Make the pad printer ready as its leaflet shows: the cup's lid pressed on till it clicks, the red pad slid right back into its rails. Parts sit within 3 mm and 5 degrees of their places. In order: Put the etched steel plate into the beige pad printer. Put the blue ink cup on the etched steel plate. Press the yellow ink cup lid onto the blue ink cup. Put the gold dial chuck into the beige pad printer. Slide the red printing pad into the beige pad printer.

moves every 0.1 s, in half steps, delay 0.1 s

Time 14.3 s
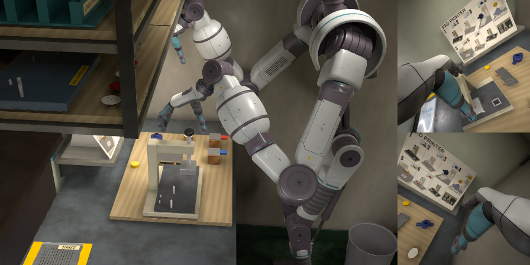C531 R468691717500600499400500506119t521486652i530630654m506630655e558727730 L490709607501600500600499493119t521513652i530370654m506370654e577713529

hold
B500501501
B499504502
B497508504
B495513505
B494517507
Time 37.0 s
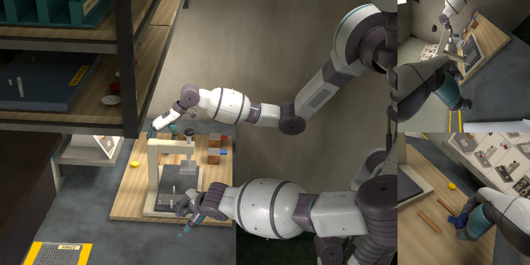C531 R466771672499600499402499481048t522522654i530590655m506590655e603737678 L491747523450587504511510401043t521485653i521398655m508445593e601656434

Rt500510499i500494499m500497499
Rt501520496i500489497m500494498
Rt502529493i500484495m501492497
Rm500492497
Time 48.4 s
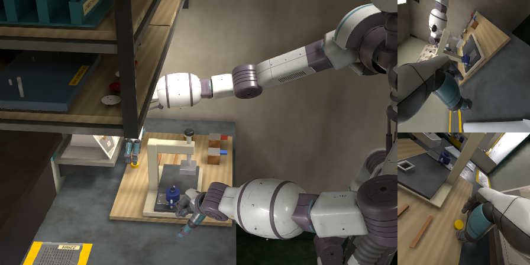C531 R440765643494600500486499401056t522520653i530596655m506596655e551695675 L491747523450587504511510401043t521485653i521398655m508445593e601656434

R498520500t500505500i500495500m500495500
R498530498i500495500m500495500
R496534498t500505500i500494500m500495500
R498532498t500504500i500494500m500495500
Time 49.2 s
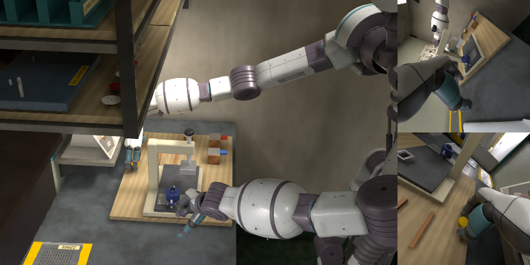C531 R439774642494600499486499401038t522527653i529585655m506586655e549694669 L491747523450587504511510401043t521485653i521398655m508445593e601656434

Rt499505500i500494500m500495500
Rt500506500i500494500m500495500
Rt500502500i500493500m500495500
Rt500502499i500497499m500499499
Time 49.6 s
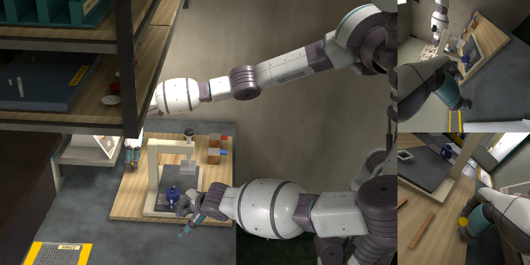C531 R439773642494600499486498401028t521531654i530579656m506579655e549693669 L491747523450587504511511401043t521485653i521398655m508445593e601656434

Rt501511497i500492497m500498498
Rt502521495i500488496m500496498
Rt503526493i500484495m500493498
Rm500493498
Ri499483494m500492497
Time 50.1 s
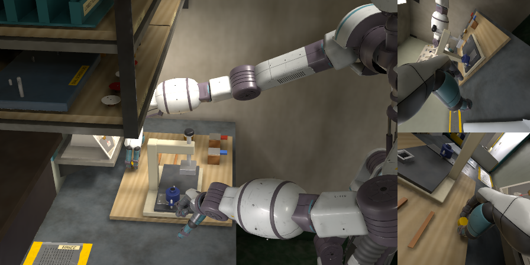C531 R439774642494600499486498401025t521533653i530578655m506579654e549694669 L491747523450587504511511401043t521485653i521398655m508445593e601656434

R502504500
R506494500
R510482500500502500500
R522472498500512500500t502521495i500486496m501493498
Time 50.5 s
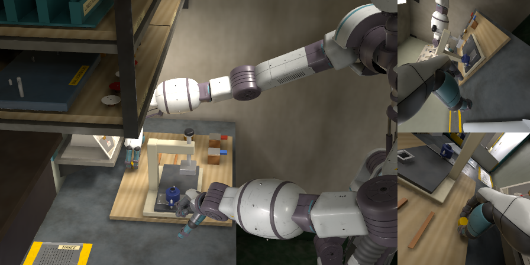C531 R439774642494600499486499401024t521533653i530578655m505579654e550694670 L491747523450587504511511401043t521485653i521398655m508445593e601656434

R540470494500520500500t502517496i500489497m501495498
R562474489500524500500t502518495i499488496m501494498
R572470485498526500500t502521494i499486495m501493497
R582468481498528500500t502523493i499484495m500492497
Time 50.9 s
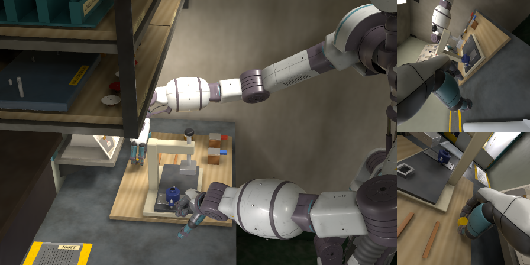C531 R447767641494600501474500403025t521533653i530578655m506579654e563705684 L491747523450587504511511401043t521485653i521398655m508445593e601656434

R592468479498528498500t503524493
R598470475498528498500
R600470473498528500500m501492497
R600472471498526500500
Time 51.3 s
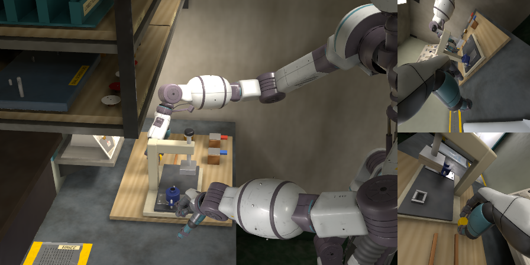C531 R466760637495600502454500411024t521534653i530577655m505579654e582713699 L491747523450587504511511401043t521485653i521398655m508445593e601656434

R598470469498526498500
R598472467498526498500
R596474463498528498500
R594476459498528498500
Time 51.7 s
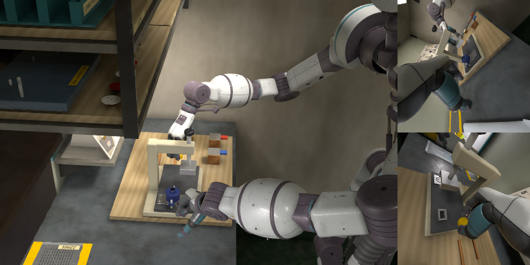C531 R485754631495600503439499421024t521534653i530577655m506579654e599716710 L491747523450587504511511401043t521485653i521398655m508445593e601656434

R592476457500526498500
R591478451500526498500
R587480443500526498500
R581484433500528500500
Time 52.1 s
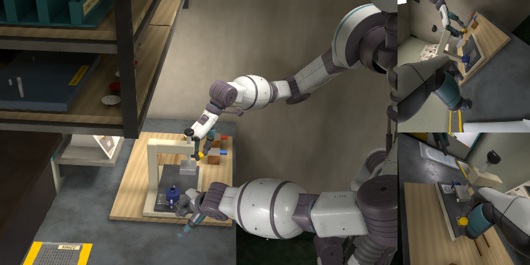C531 R505749623496600503424499435024t521534653i530577655m506579654e611721711 L491747523450587504511511401043t521485653i521398655m508445593e601656434

R571486423500528500500
R555492413502528498500
R533496404502530498500
R505502402502530498500
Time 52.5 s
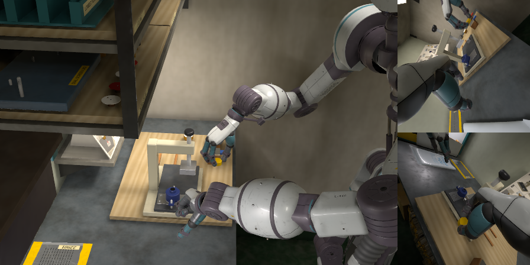C531 R522745608497600503412498452024t521533653i530577655m506579654e616731699 L491747523450587504511510401043t521485653i521398655m508445593e601656434

R477506406502530500500
R447506417502530500500
R425506431500530500500
R409504449500528500500
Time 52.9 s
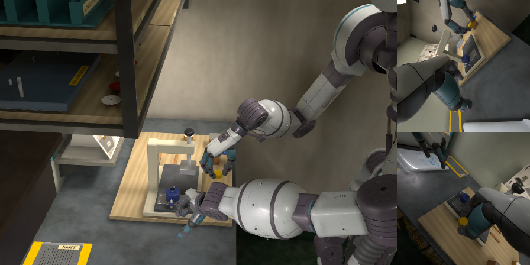C531 R520745586499600504403499476024t521534653i530577655m506579654e608741674 L491747523450587504511510401043t521485653i521398655m508445593e601656434

R398504463502528500500
R396504475502528502500
R398504485502528502500
R408506491500524502500e447478453
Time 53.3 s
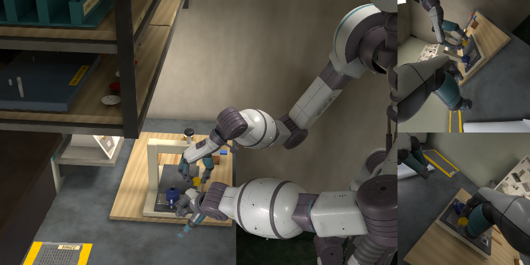C531 R499746578500600504400500498024t521533653i530577655m506579654e595740654 L491747523450587504511510401043t521485653i521398655m508445593e601656434

R422506495500520502500e442468483
R442508499500516502500e450470503
R462510502500512502500e470482502
R482510502500506502500t502521494i499486495m501493497
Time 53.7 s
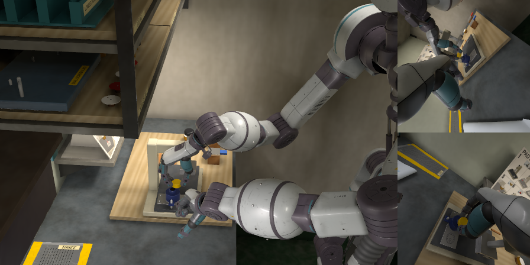C531 R484747576501600505401500513024t521534653i530577655m506579654e584734648 L491747523450587504511510401043t521485653i521398655m508445593e601656434

Rt502519495i499487496m501494498
Rt502517496i499488496
hold
R500502500
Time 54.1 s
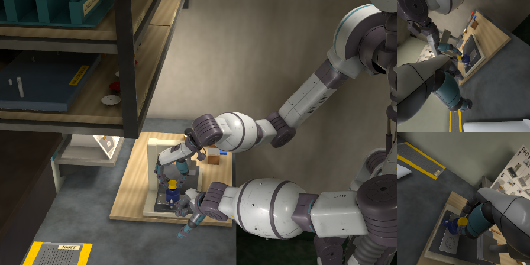C531 R481748576500600504401500517025t521533653i530578655m506579654e582734648 L491747523450587504511510401043t521485653i521398655m508445593e601656434

hold
hold
hold
R500506498
R498514498502500498500
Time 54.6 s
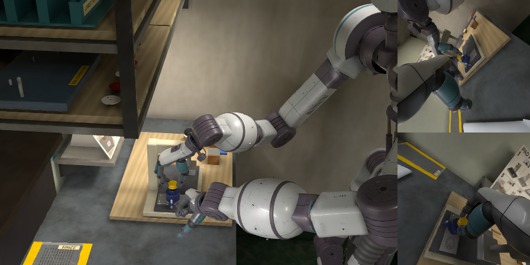C531 R480749576500600504401499517025t521533653i530577655m506579654e583734648 L491747523450587504511510401043t521485653i521398655m508445593e601656434

R498520500
R498518500
R500516500
R500510500
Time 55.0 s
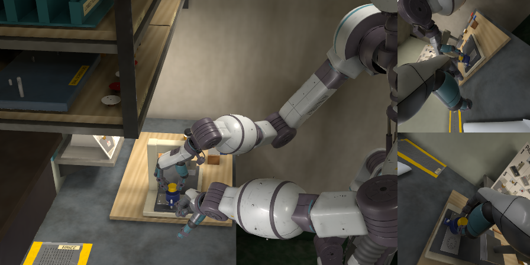C531 R480752576501600505401500517025t521533653i530577655m506579654e583734647 L491747523450587504511510401043t521485653i521398655m508445593e601656434

R500506500
hold
hold
hold
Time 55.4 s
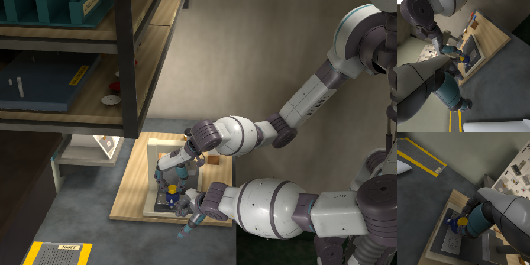C531 R480754576501600505401500517025t521533653i530577655m506579654e584734647 L491747523450587504511510401043t521485653i521398655m508445593e601656434

Rt501509498i500494498m500497499
Rt501500500i500499500m500499500
Rt500499500i500501500m500501500
hold
Rt500500499i500501500m500502500
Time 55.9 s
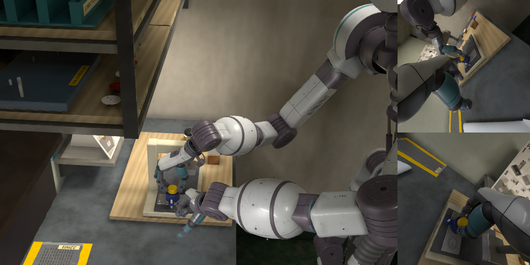C531 R480754576501600505401500517028t521530654i530579655m506579655e584734647 L491747523450587504511510401043t521485653i521398655m508445593e601656434

Ri500501500
Rt500496500i500505500m500506500
Rt500495500i500509499m500506500
Rt500497501i500507500
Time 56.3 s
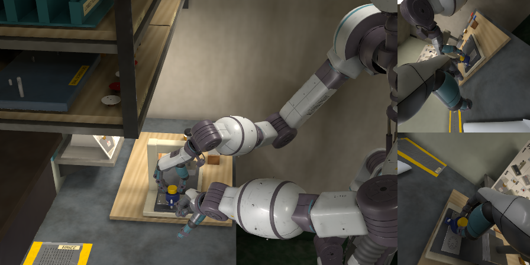C531 R480754576501600505401500517034t521529653i530582655m506584655e584734647 L491747523450587504511510401043t521485653i521398655m508445593e601656434

Rt500501500i500503500
R500494500
R500482500
R512476498498500500500t500502500
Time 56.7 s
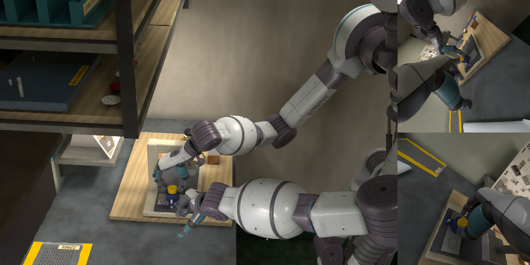C531 R480753576501600505401500517039t521528653i530587655m506587655e583734647 L491747523450587504511510401043t521485653i521398655m508445593e601656434

R532482496494500502500t500501500
R538496496492500502500
R530508496494500500500
R516516498
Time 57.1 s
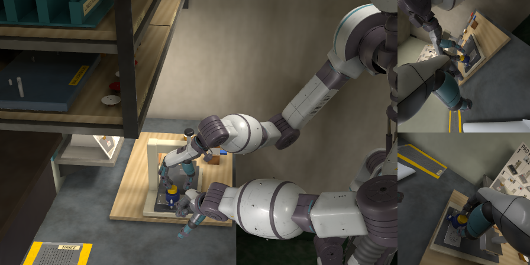C531 R486750575500600501401500517037t521529653i530587655m506587655e587736648 L491747523450587504511511401043t521485653i521398655m508445593e601656434

R506522498
R502524500
R502522500500500498500
R502516500
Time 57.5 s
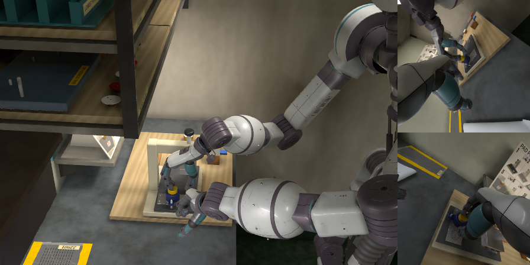C531 R487751575498600500401498517037t521529653i530587654m506586654e589737649 L491747523450587504511510401043t521485653i521398655m508445593e601656434

R502506500i500499500
R500494500
R500484500
R500480500e486490500
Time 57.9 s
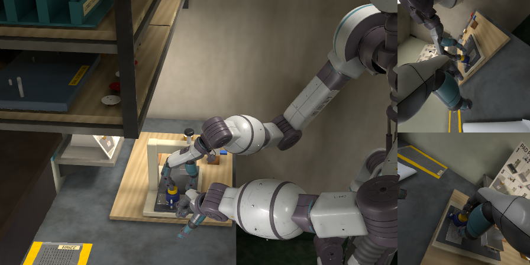C531 R488751575499600500401499517038t521529653i530587655m506587655e589738649 L491748523450587504511510401043t521485653i521398655m508445593e601656434

hold
R500498500
hold
hold
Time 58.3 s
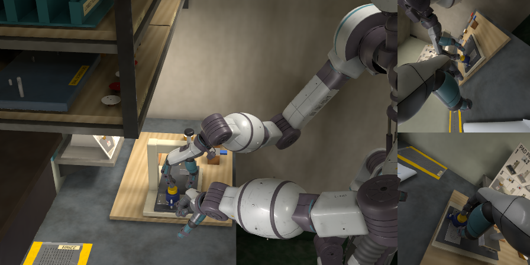C531 R488748575500600500401500517037t521529653i530586654m506587655e588737649 L491747523450587504511510401043t521485653i521398655m508445593e601656434

hold
hold
R510490498t500497500i500504500m500503500
R524480496498502500500t500493500i500507500m500507500
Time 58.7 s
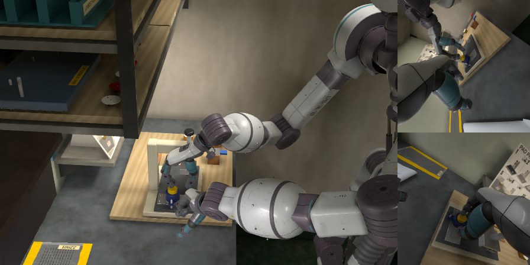C531 R488748575500600500401500517037t521529653i530586654m506587655e587737649 L491747523450587504511510401043t521485653i521398655m508445593e601656434

R552480495498504502500t500490500i500510500m500510500
R580488497500506502500t500490500i500509500m500509500
R598496503500506502500i500506500m500506500e554526517
R604500513498506500500t500497500e562526527
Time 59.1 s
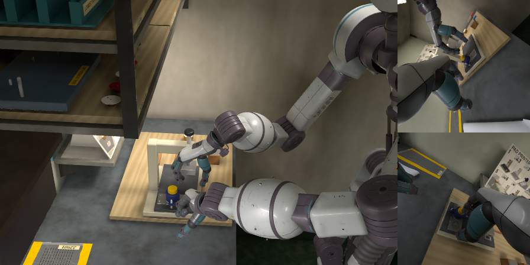C531 R498745574499600499402499520056t521520653i530596654m506597655e593740649 L491747523450587504511511401043t521485653i521398655m508445593e601656434

R604504531498508500500e568524537
R595504549500508500500
R575502569500506498500
R555500587500506498500
